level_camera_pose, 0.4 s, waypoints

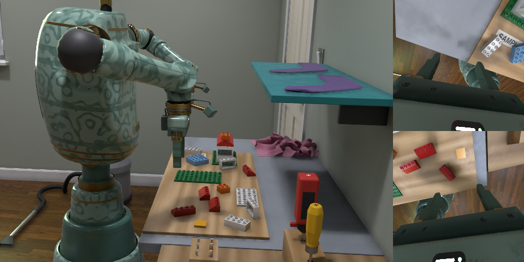R -38 362 1100, 1 100 0, -6 0 -100, 75. L -34 428 1811, -1 100 -5, 11 -5 -99, 75. Base. Camera 551, 1 25 97, 100 -2 0
R491591525501600500494500400075 L492607703499600495511495401075 B500500500

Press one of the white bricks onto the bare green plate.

L500615677500600501466501406075
